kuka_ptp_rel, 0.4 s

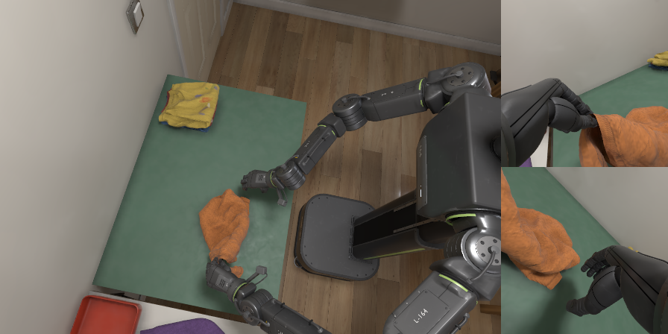R joints 43 6 -70 76 8 -73 68, 541 43 112, 0 0 -100, 100 -1 0, 50, tips 13 8 105, 18 70 105, 3 70 105, -10 71 102, -23 73 92. L joints 79 58 -118 77 49 8 69, 613 313 192, 24 -45 -86, -96 4 -28, 0, tips 15 -31 106, 17 -42 105, 4 -37 104, -11 -38 102, -23 -40 92. Torso joints 857. Base. Camera 565 366 1155, 1 -36 -93, -98 -19 7

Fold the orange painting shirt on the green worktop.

R: PTP_REL {A1 -1.29, A2 2.24, A3 0.76, A4 3.45, A5 -0.62, A6 0.21, A7 1.68}
R: GRIP(59.7)
R: SET_thumb({thumb_x -0.1, thumb_y -5.0, thumb_z 0.0})
R: SET_index({index_x 0.0, index_y 4.8, index_z 0.0})
R: SET_middle({middle_x 0.0, middle_y 5.2, middle_z 0.0})
R: SET_ring({ring_x 0.0, ring_y 5.2, ring_z 0.0})
R: SET_little({little_x 0.0, little_y 3.9, little_z -1.0})
L: PTP_REL {A1 -2.74, A2 1.68, A3 6.88, A4 3.66, A5 -0.10, A6 -6.01, A7 -4.06}
